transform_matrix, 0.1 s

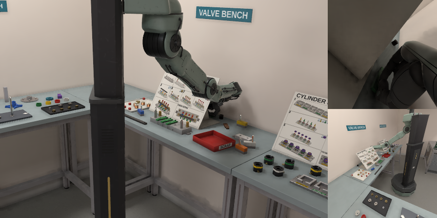R 455 634 7, 4 30 -95, -63 75 21, 0, tips 21 48 127, 25 63 130, 8 54 77, -13 52 68. Base. Camera -63 -1244 666, 12 94 -31, 99 -12 3
matrix: -0.774 -0.632 0.040 0.455 -0.594 0.746 0.300 0.634 -0.220 0.209 -0.953 0.007; gripper: 0.000; thumb: 0.021 0.048 0.127; index: 0.025 0.063 0.130; middle: 0.008 0.054 0.077; ring: -0.013 0.052 0.068
base: 0.000 0.000 0.000

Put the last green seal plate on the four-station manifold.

matrix: -0.792 -0.610 0.002 0.455 -0.590 0.767 0.253 0.621 -0.156 0.199 -0.968 0.003; thumb: 0.023 0.053 0.126; index: 0.026 0.057 0.127; middle: 0.008 0.054 0.076
